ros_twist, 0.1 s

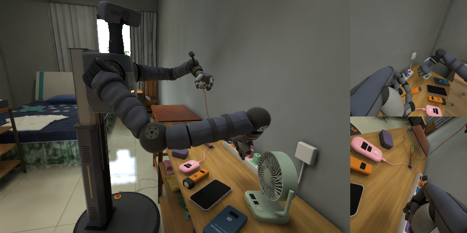R 626 -261 109, 33 8 -94, -26 97 0, 0, tips 21 44 80, 18 48 124, 6 43 75, -10 40 66, -22 38 60. L 481 20 332, -23 -68 -69, -94 34 -3, 0, tips 18 -37 106, 19 -51 107, 7 -43 70, -9 -41 62, -21 -40 56. Base. Camera 377 -883 442, -4 96 -28, 100 5 3

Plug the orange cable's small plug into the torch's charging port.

right_twist: {linear: {x: 0.000, y: 0.000, z: 0.000}, angular: {x: 0.00, y: 0.00, z: 0.00}}
right_gripper: {position: 0.000}
right_thumb: {thumb_x: 0.000, thumb_y: 0.000, thumb_z: 0.000}
right_index: {index_x: 0.000, index_y: 0.000, index_z: 0.000}
right_middle: {middle_x: 0.000, middle_y: 0.000, middle_z: 0.000}
right_ring: {ring_x: 0.000, ring_y: 0.000, ring_z: 0.000}
right_little: {little_x: 0.000, little_y: 0.000, little_z: 0.000}
left_twist: {linear: {x: 0.106, y: -0.098, z: -0.153}, angular: {x: 0.27, y: -0.13, z: -0.16}}
left_gripper: {position: 0.000}
left_thumb: {thumb_x: 0.000, thumb_y: 0.000, thumb_z: 0.000}
left_index: {index_x: 0.000, index_y: 0.000, index_z: 0.000}
left_middle: {middle_x: 0.000, middle_y: 0.000, middle_z: 0.000}
left_ring: {ring_x: 0.000, ring_y: 0.000, ring_z: 0.000}
left_little: {little_x: 0.000, little_y: 0.000, little_z: 0.000}
cmd_vel: {linear: {x: 0.000, y: 0.000}, angular: {z: 0.00}}
